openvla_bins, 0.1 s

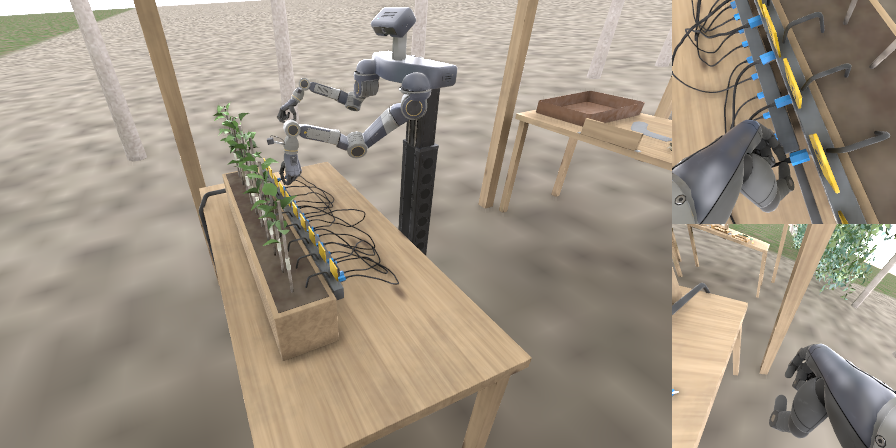R -279 -581 2075, 6 96 27, -100 7 -1, 16, tips 17 25 106, 17 69 107, 7 44 74, -10 40 66, -21 39 60. L -239 -194 1609, -45 52 73, -44 -84 32, 0, tips 18 -37 105, 19 -54 107, 7 -43 73, -10 -40 65, -21 -39 59. Base. Camera 854, -5 -84 -55

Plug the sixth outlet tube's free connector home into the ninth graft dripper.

128 128 128 128 128 128 42 128 128 128 128 128 128 128 128 128 128 128 128 128 128 128 127 128 128 128 128 128 0 129 125 126 128 131 127 128 128 126 128 128 126 128 128 126 128 128 128
